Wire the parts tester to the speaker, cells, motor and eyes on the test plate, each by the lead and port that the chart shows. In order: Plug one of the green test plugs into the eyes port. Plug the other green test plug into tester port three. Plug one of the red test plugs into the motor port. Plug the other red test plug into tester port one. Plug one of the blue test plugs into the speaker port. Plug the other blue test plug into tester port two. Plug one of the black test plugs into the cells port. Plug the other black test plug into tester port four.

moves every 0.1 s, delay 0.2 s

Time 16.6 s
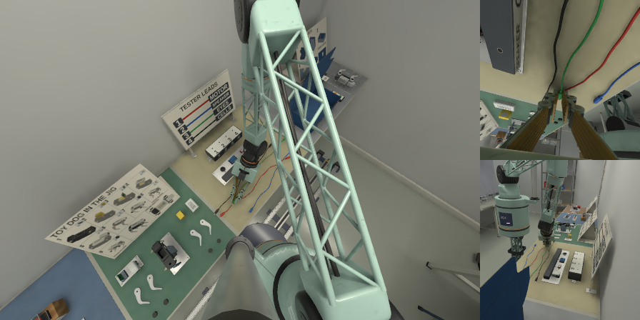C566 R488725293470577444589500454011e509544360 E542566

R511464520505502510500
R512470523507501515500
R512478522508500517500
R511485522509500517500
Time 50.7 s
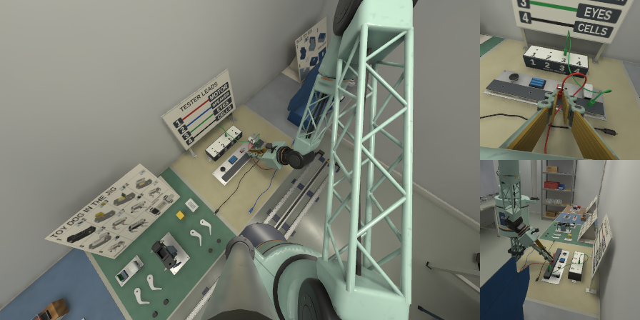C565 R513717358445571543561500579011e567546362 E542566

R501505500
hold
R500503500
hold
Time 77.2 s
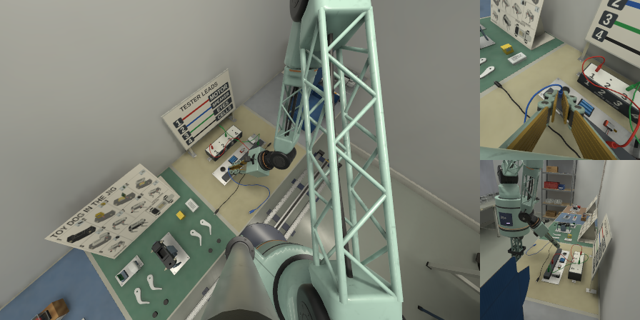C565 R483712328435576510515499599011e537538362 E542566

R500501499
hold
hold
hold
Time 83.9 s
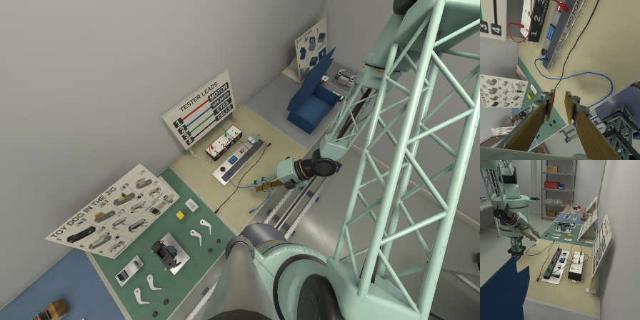C565 R518702300432573489572563469028e590531351 E542566

R507504488485511497522
R507504488485511497500
R506505488485511497500
R506506487485511497500
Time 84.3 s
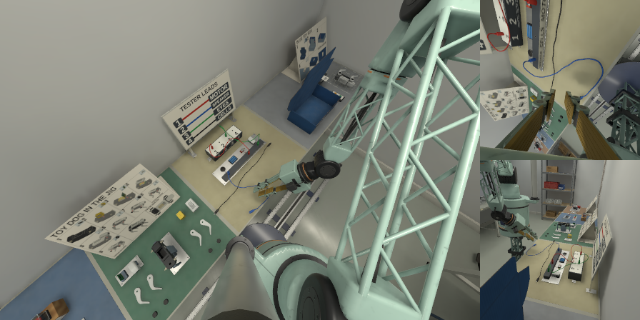C565 R521703295432572485566551445028e595534350 E542566

R505507487485510497500
R504507487484510497500
R503508487484510496500
R501510488484509495500
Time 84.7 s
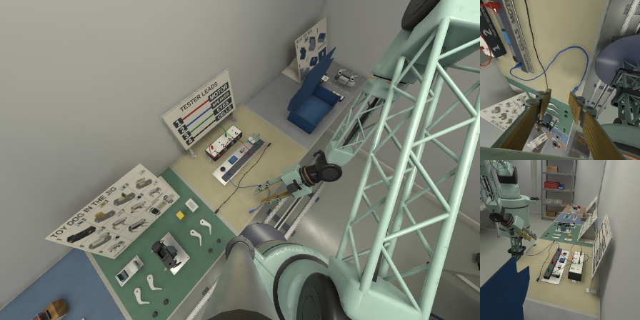C565 R523706290432570481556534425049e600540351 E542566

R499512487484508495500
R498513488486506495500
R496514488488504496500
R494513491491501497500
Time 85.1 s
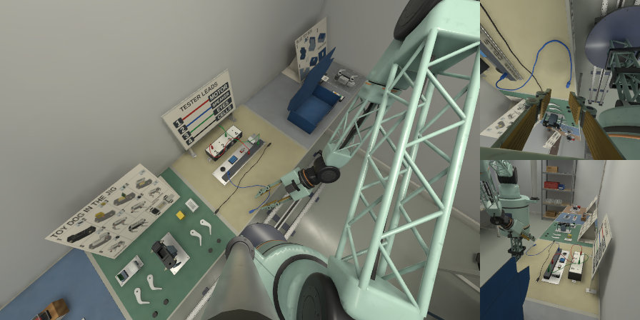C565 R523711284433569474546512412050e599546354 E542566

R493512493495499498500
R495507496498499499500
hold
hold
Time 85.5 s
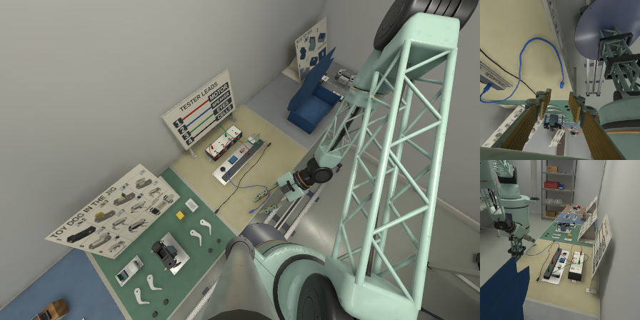C565 R521716281434568467545500411050e594553357 E542566

hold
hold
R493508496500500500478
R487516492
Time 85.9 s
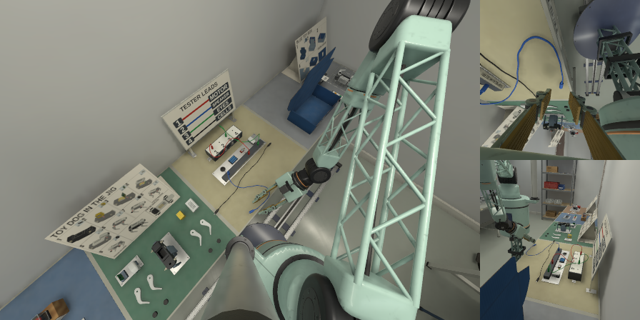C565 R521716281434568467545500410050e594553357 E542566

R485522491
R488523493500500499500
R493520496
R497515499
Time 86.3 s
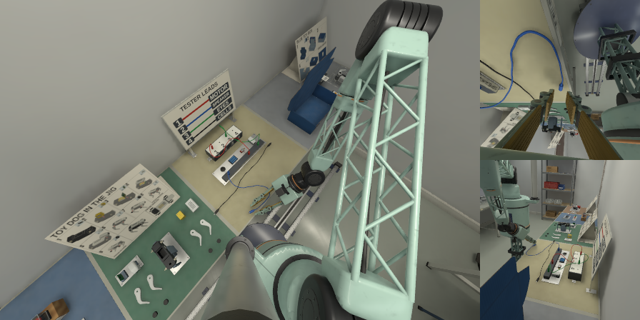C565 R516723278434568467545500411028e588565362 E542566

R501507500
hold
hold
R500501500500500500473
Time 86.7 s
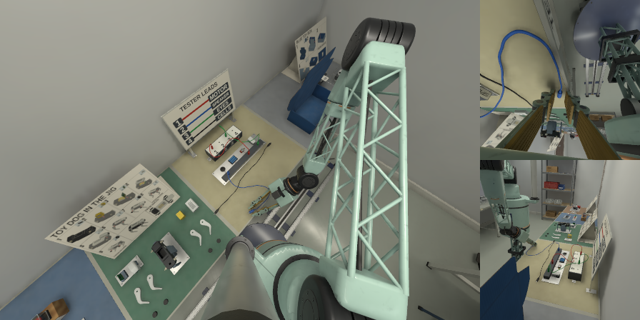C565 R514728277435568467545499411027e587570363 E542566

hold
hold
hold
R500501500
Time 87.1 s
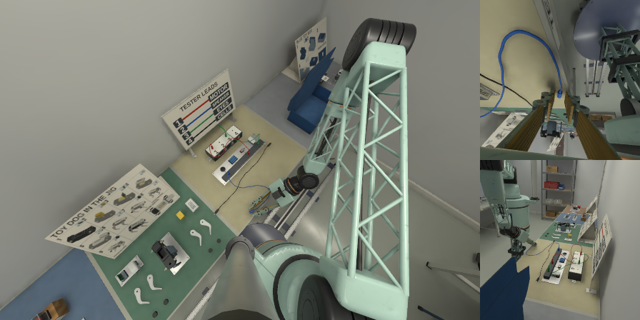C565 R514728277434568467545500411024e587570363 E542566

R500501500500500499500
hold
hold
R502487502
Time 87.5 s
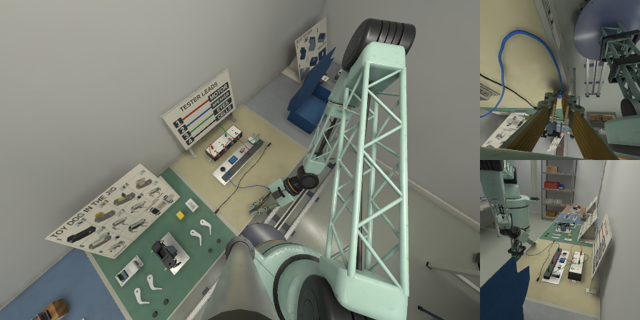C565 R514728277435568467545500411012e587570363 E542566

R504474505501500500500
R506463516506499499500
R506460527510498500500
R504462533513495501500
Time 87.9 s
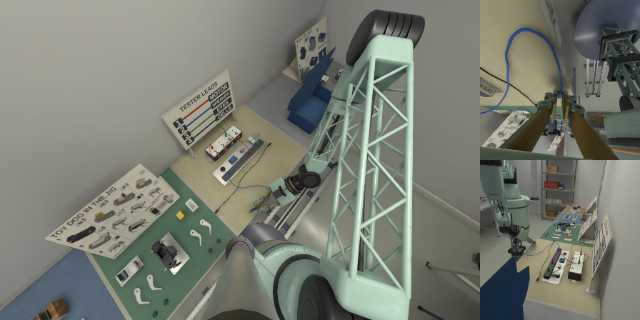C565 R516721279435569469545501411011e587557361 E542566

R501466533516493502500
R498471533517491502500
R496474530517490502500
R493478529517490502500
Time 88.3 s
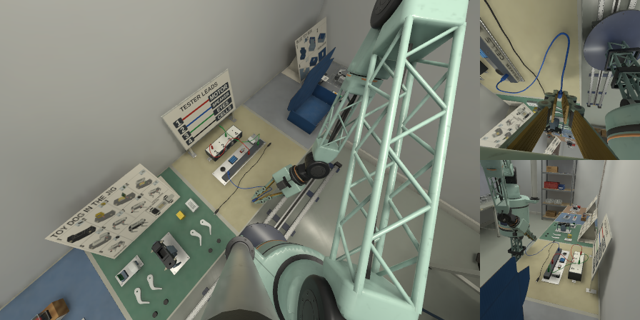C566 R517706292438575478552519417011e581530353 E542566

R492480528517490502500
R490482527517489502500
R488483526517489501500
R487485525516489501500
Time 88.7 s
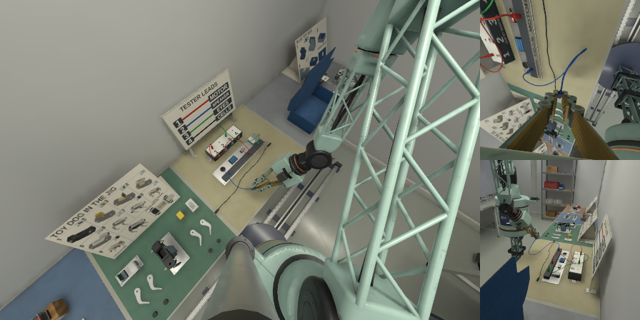C565 R514696304440579487564538433011e572515348 E542566

R486486525516489501500
R486487525516488501500
R485487525516488501500
R485488525516488501500
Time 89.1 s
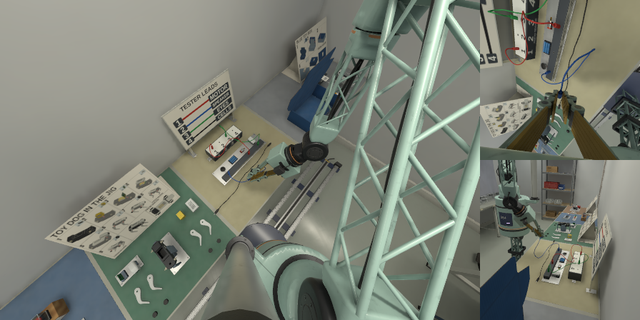C565 R509690315441581495574551456011e561505344 E542566

R485490526517489500500
R485492526516489500500
R484492527516489500500
R484493528516488500500
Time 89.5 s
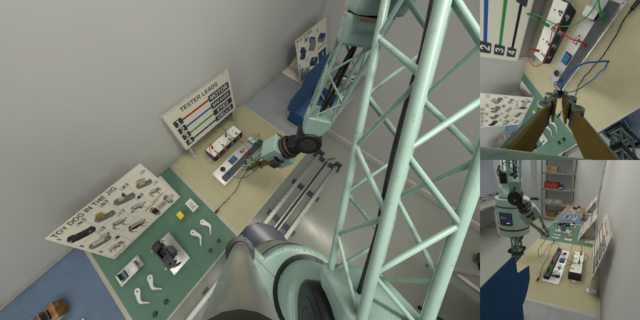C565 R503685326442581502580558483011e552499341 E542566

R484495527516488500500
R484497527516488500500
R484499527516488499500
R484500527516489499500
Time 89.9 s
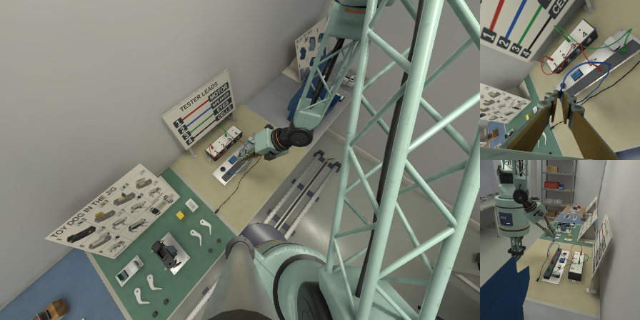C565 R496683337442581509581557511011e545497340 E542566

R483501528517489499500
R484502528517489498500
R484503527516489498500
R484503527516489498500
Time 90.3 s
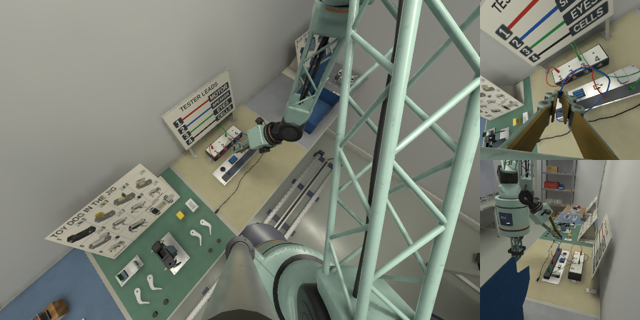C565 R489683349441579517578550538011e538498341 E542566

R484503527516488497500
R483504527516489497500
R483506526516489497500
R483510525516489496500
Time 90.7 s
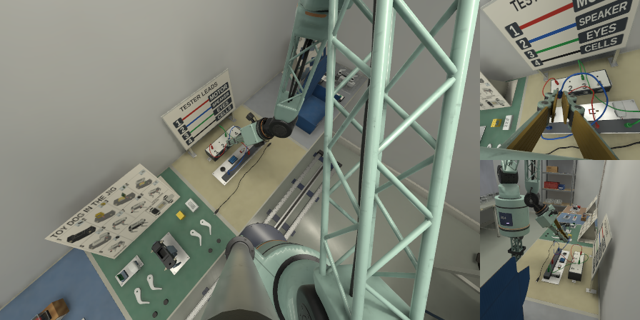C565 R482684361441577523570535562011e532501342 E542566

R483514523516489496500
R482520521515489495500
R483526518514489495500
R484531513512490495500
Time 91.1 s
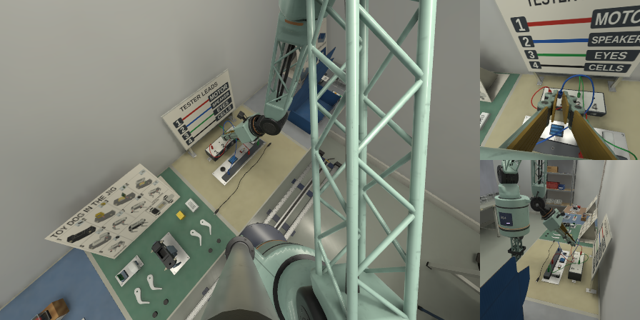C565 R475689371440575529559516579011e524509347 E542566

R486534506508493496500
R489529502504496498500
R493521500502498499500
R498511499
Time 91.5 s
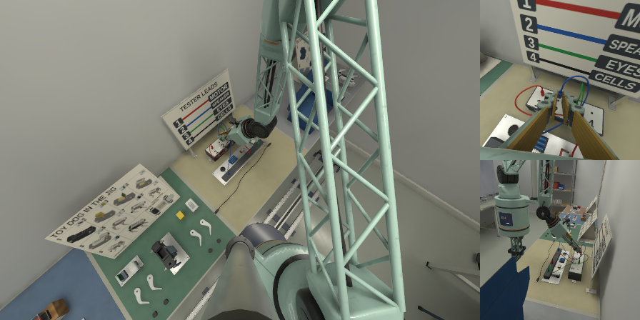C565 R468701376441574531548501588011e518522353 E542566

R499505499
hold
hold
hold
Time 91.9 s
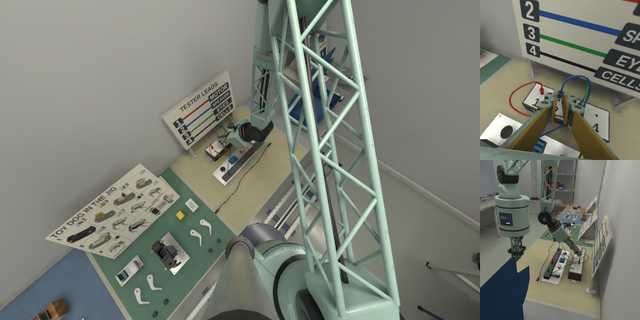C565 R467706376441574532547500588011e516525354 E542566

R501506500500500499500
R501511500
R501512501
R501508500
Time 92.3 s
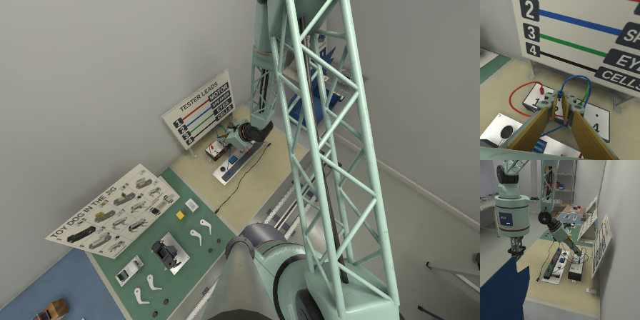C565 R467707376441575531546499589011e516527355 E542566

R500507499
R500507499
R500505500
R500504500
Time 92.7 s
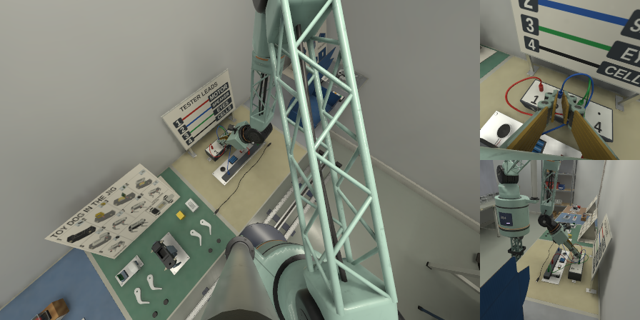C565 R467711376441575532547499588012e516530357 E542566

hold
hold
R500505500500501499500
R500508500
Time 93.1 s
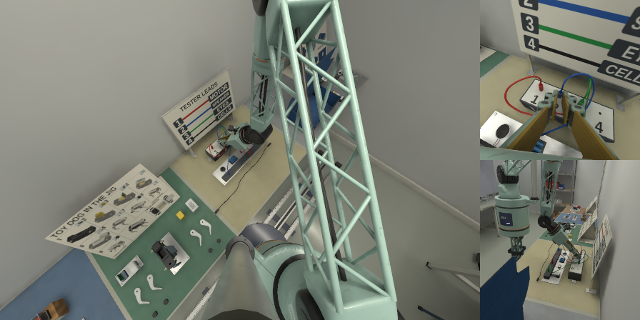C565 R467711376441574532547499588011e516531357 E542566

R500509500
R500509500
hold
hold
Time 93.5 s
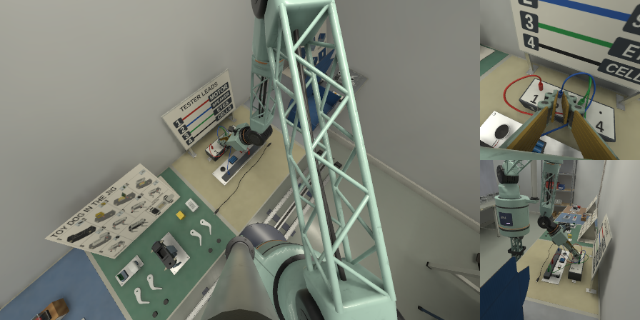C565 R467712376441574533547499588012e516533358 E542566

R500502500
R500500500
R500499499
hold
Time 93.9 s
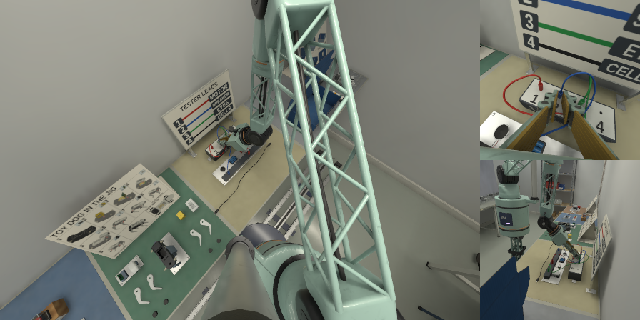C565 R467712376441574532547499588011e516532357 E542566

hold
R501501500
R501502500499499500516
hold
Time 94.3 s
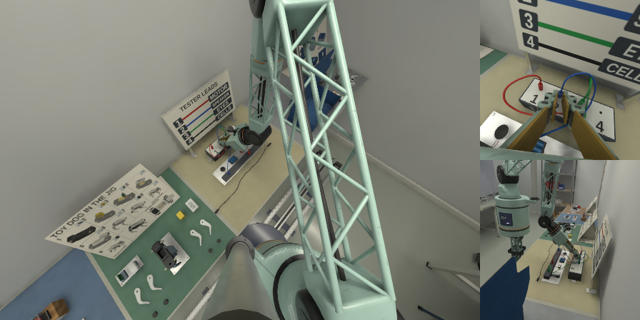C565 R467712376442575532547499588011e515532357 E542566

R500501500
hold
hold
hold
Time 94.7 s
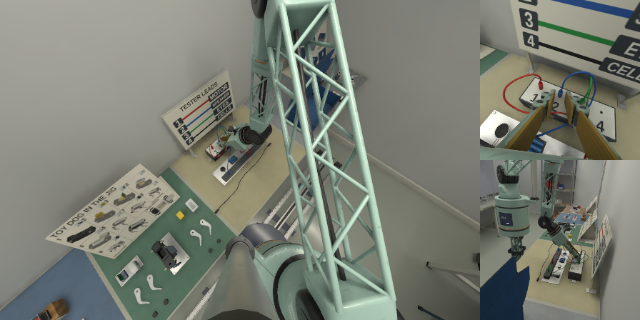C565 R467713376441575531547499588028e515532357 E542566

hold
hold
R510487495
R520474489
R529463484
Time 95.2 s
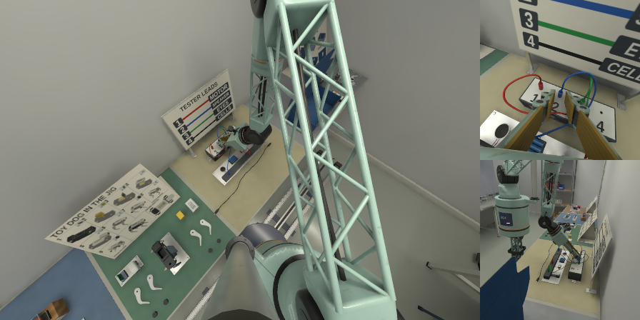C566 R469711375442575532547499588028e517530356 E542566

R530460484
R527455486
R522451489500499500500
R517453495503500498500
